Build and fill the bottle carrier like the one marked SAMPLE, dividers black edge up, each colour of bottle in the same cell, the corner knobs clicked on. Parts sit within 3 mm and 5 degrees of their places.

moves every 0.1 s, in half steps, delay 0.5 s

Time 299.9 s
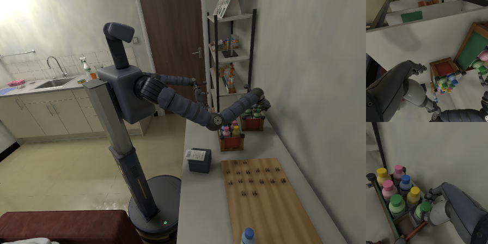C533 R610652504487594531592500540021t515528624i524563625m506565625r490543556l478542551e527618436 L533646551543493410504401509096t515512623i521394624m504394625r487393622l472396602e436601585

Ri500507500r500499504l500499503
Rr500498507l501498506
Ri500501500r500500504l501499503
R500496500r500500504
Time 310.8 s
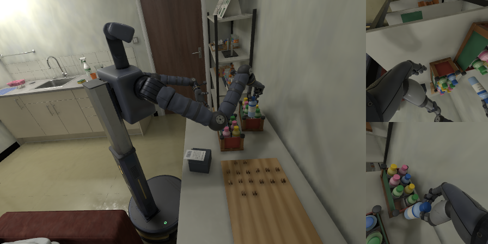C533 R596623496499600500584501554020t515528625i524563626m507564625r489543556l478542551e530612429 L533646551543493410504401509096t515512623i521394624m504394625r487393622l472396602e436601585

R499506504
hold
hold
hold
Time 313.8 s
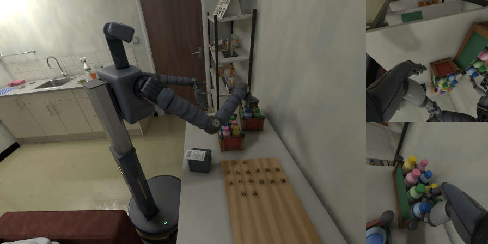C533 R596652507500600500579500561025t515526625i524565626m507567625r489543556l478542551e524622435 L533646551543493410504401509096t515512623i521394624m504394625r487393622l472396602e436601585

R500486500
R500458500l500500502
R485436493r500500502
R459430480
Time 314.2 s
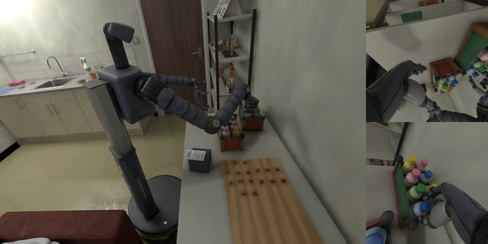C533 R596652507500600500579500561039t514519625i524574626m507574625r490541560l478541555e524622434 L533646551543493410504401509096t515512623i521394624m504394625r487393622l472396602e436601585

R432440469
R418458460l501499501
R420476461
R432486469
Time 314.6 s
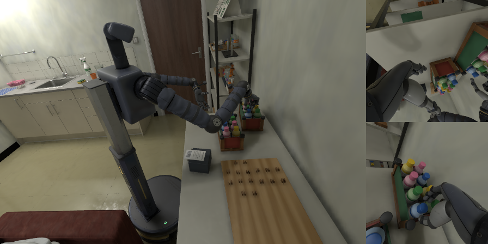C533 R596646507500600500579500561040t514519625i523574626m506574625r490540565l478540558e525621435 L533646551543493410504401509096t515512623i521394624m504394625r487393622l472396602e436601585

R457492482
R481498492
hold
hold
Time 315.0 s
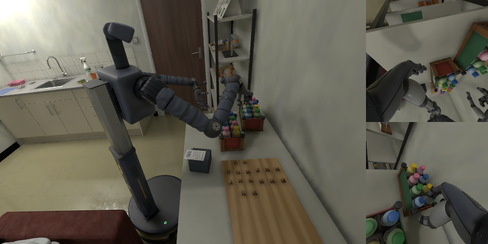C533 R579634498501600500579499561040t515519625i523574626m506574625r490540566l479539559e522621422 L533646551543493410504401509096t515512623i521394624m504394625r487393622l472396602e436601585

hold
R518502524
R538506550
R554512571500502500500
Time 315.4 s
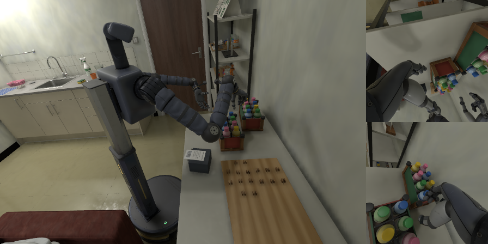C533 R573633496500600500579500561040t515519625i523574626m506574625r490540566l479539560e520621418 L533646551543493410504401509096t515512623i521394624m504394625r487393622l472396602e436601585

R562514585
R560514591500502498500
R556512592500502498500
R554514593500502498500
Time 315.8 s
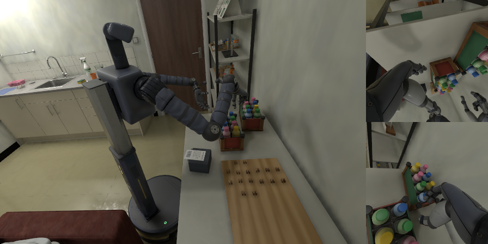C533 R576633499500600500579500561040t515519625i523574626m506574625r490540566l479539560e521621420 L533646551543493410504401509096t515512623i521394624m504394625r487393622l472396602e436601585

R551516597500502498500
R547520598
R541522595500502498500
R531526575
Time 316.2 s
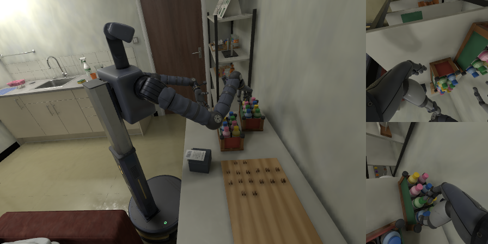C533 R589637518499600500580501560040t515519625i523574626m506574625r490540566l479539560e527619439 L533646551543493410504401509096t515512623i521394624m504394625r487393622l472396602e436601585

R521528553
R509518526502502498500
R503506507
hold
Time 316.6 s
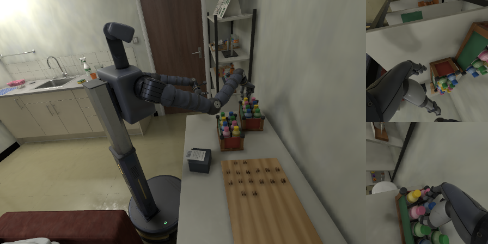C533 R601641541499600499580501559040t515519625i523574626m506574625r490540566l479539560e530608468 L533646551543493410504401509096t515512623i521394624m504394625r487393622l472396602e436601585

R500502498500500498500
R500500500
R500502502t500505500i500495500m500496500
R502514502t500506500i500494500m500495500
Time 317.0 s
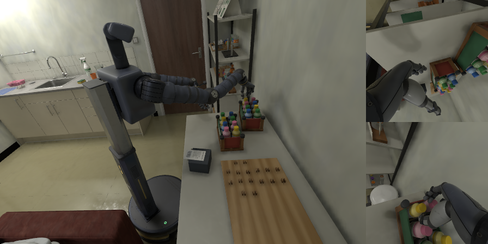C533 R603645549499600500581501559040t515519625i523574626m506574625r490540566l479539560e528602477 L533646551543493410504401509096t515512623i521394624m504394625r487393622l472396602e436601585

R502526502t500506500i500494500m500495500
R500532500t500506500i500494500m500495500
R500528500t500505500i500494500m500495500
R500516500t500505500i500494500m500495500
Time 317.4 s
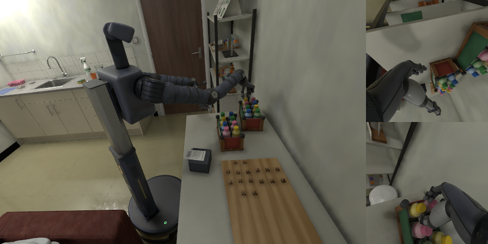C533 R603645549500600500581500559039t515520625i523573626m506573625r490540566l479539560e528603477 L533646551543493410504401509096t515512623i521394624m504394625r487393622l472396602e436601585

Rt500503500i500498500m500495500
Rt501505498i500497499m500498499
Rt501513496i499494498m500496498r500500497l500501498
Rt502520494i499490497m499493497l501500497
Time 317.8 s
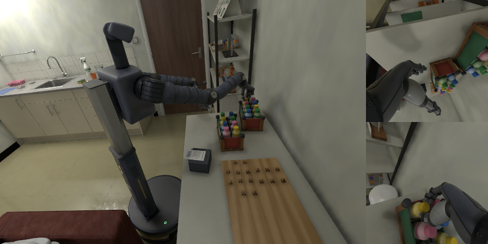C533 R604651549500600500581500559026t515526625i524567626m506568625r490540566l479539560e528603478 L533646551543493410504401509096t515512623i521394624m504394625r487393622l472396602e436601585

Rt502519494m499492497r500500497
Ri498489497m499491497r500500497l501500497
Rr500500497
Rr500500497l500500498
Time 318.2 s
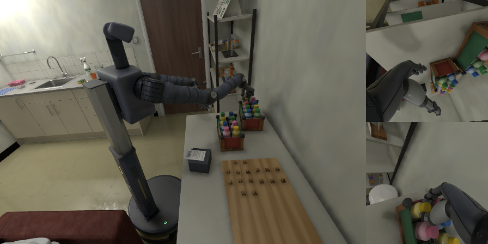C533 R604652549500600500581500559021t515528624i524564626m507565625r490540566l479539559e527603478 L533646551543493410504401509096t515512623i521394624m504394625r487393622l472396602e436601585

Rr500500497l500500498
hold
Rr500501497l500501498
R500496500
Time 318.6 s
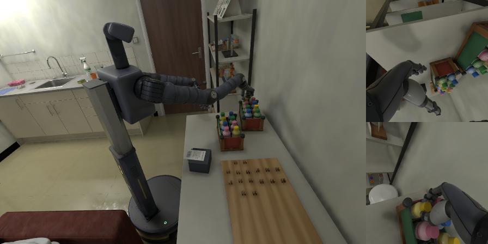C533 R604652549500600500581500559020t515529624i524564626m506565625r490540562l479539556e527603478 L533646551543493410504401509096t515512623i521394624m504394625r487393622l472396602e436601585

R500470500
R500438500r499501499l500501499
R500408500
R498400500500502498500
R498428500500504500500t501518495r500501499l500501499
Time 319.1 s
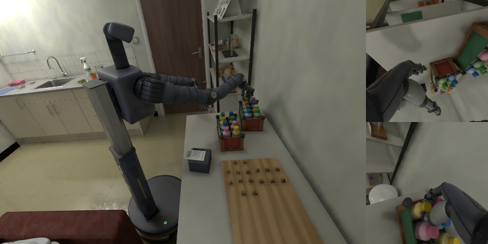C533 R604652549500600500581500559020t515529624i524563626m506565625r491540558l479540553e527603478 L533646551543493410504401509096t515512623i521394624m504394625r487393622l472396602e436601585

R496470497500506502500
R498490500
R498494500500504500500r500501499
hold
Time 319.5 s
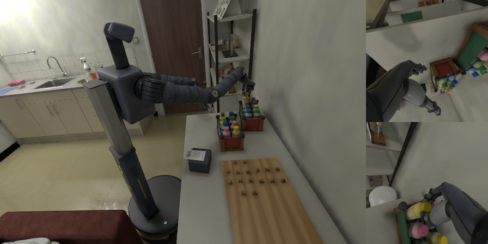C533 R604635549501600500581499558020t515529624i524564626m506565625r490541557l478541552e530600477 L533646551543493410504401509096t515512623i521394624m504394625r487393622l472396602e436601585

R498496500
hold
hold
hold
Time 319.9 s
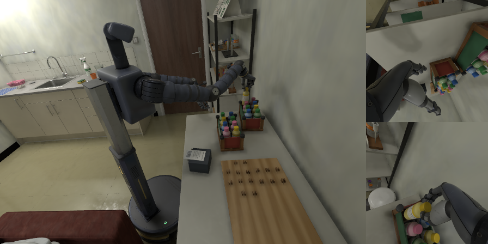C533 R603630549500600500583500555020t514529624i524563626m506565625r490542556l478542551e530598477 L533646551543493410504401509096t515512623i521394624m504394625r487393622l472396602e436601585

R500502502
R499508504
R500520502
R500536500
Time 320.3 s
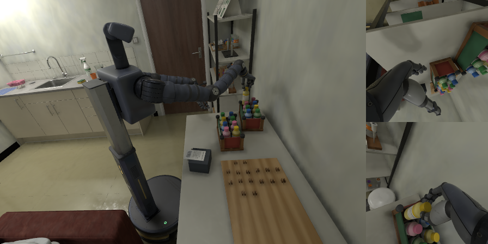C533 R603630549500600500584500555020t514529624i524563626m506565625r490543556l478542551e530598477 L533646551543493410504401509096t515512623i521394624m504394625r487393622l472396602e436601585

R500554500
R500564500
R498564500
R500556500
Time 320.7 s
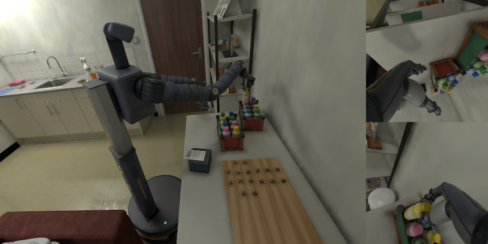C533 R603633549500600500584500555020t514529624i524563626m506565625r490543556l478542551e530599478 L533646551543493410504401509096t515512623i521394624m504394625r487393622l472396602e436601585

R498540500
R498522500
R500508500
hold
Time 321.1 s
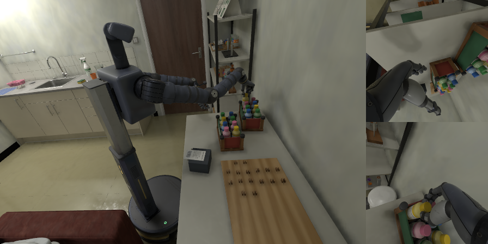C533 R603646549500600500584500555020t514529624i524563626m506565625r490543556l478542551e528603478 L533646551543493410504401509096t515512623i521394624m504394625r487393622l472396602e436601585

hold
hold
Rt501509497i499495498m500496498
Rt501500500i500500501m500499500
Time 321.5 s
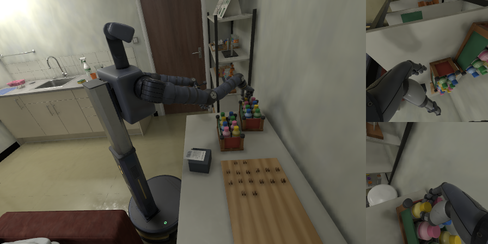C533 R603652549500600500584500555020t514529624i524563626m506565625r490543556l478542551e527604479 L533646551543493410504401509096t515512623i521394624m504394625r487393622l472396602e436601585

Rt500499500i500502500m500502500
Rt500498500i500503500m500503500
Rt500497500i500504499m500504500
Rt500493500i500509500m500508500r500499502l500499501
Rt500493500r500497503l500500503
Ri500506500r500498506l501498504
Rm501501500r500499504l501498506
Rt501500500r500500503
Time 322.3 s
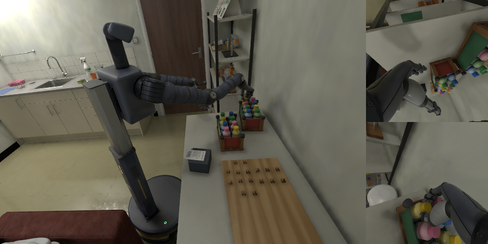C533 R603652549500600500584500555025t515526624i524566626m506567625r490543556l478542551e527604479 L533646551543493410504401509096t515512623i521394624m504394625r487393622l472396602e436601585

R500484500r500500502l500499504
R498458500r500500502l500500502
R487438492r500500502l500500502
R466432475r500500502
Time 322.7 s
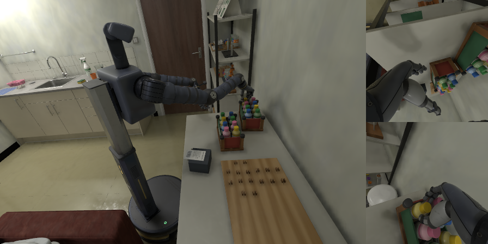C533 R603652549500600500584500555039t514520624i524574626m506574625r490540559l478541553e527604479 L533646551543493410504401509096t515512623i521394624m504394625r487393622l472396602e436601585

R445440457r500500502e507542432
R429458446r500500502e502548423
R427476446
R439486456
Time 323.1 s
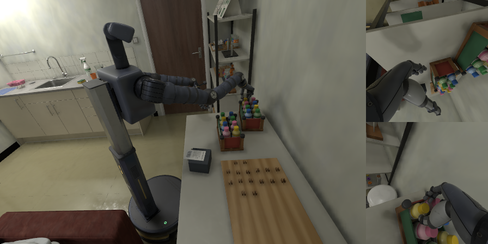C533 R603648549500600500584500555039t515520624i524574626m507574625r490540563l478539559e527604478 L533646551543493410504401509096t515512623i521394624m504394625r487393622l472396602e436601585

R458492472
R480496486
R494500497
hold
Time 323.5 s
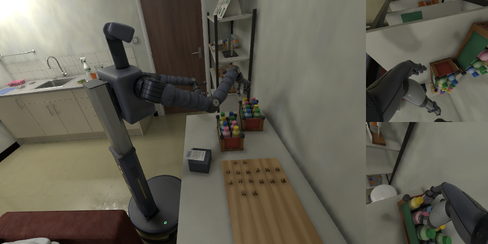C533 R591635540501600500584499555039t515520624i524574626m507574625r490540566l478539560e528614461 L533646551543493410504401509096t515512623i521394624m504394625r487393622l472396602e436601585

hold
hold
hold
hold
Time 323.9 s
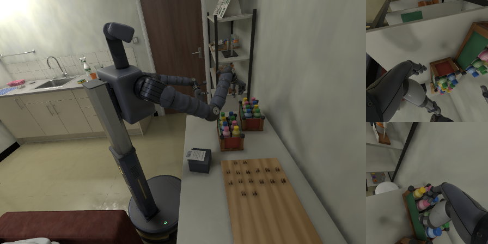C533 R583633534501600500584499555039t515520624i524574626m507574625r490540566l478539560e527617456 L533646551543493410504401509096t515512623i521394624m504394625r487393622l472396602e436601585

hold
hold
hold
hold
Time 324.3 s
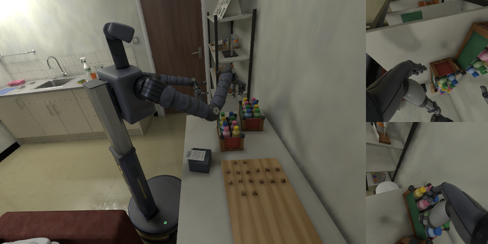C533 R583633534500600500584500555039t515520624i524574626m507574625r490540566l478539560e527617456 L533646551543493410504401509096t515512623i521394624m504394625r487393622l472396602e436601585

hold
hold
hold
hold
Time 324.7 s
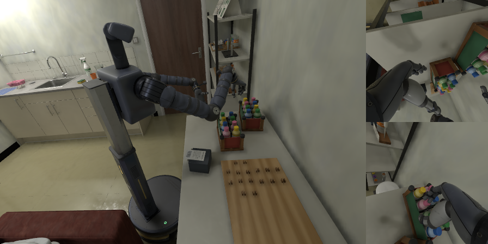C533 R583633534500600500584500555039t515520624i524574626m507574625r490540566l478539560e527617456 L533646551543493410504401509096t515512623i521394624m504394625r487393622l472396602e436601585

hold
hold
hold
hold
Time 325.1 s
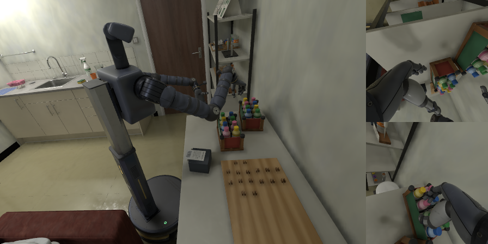C533 R583633534500600500584500555039t515520624i524574626m507574625r490540566l478539560e527617456 L533646551543493410504401509096t515512623i521394624m504394625r487393622l472396602e436601585

done
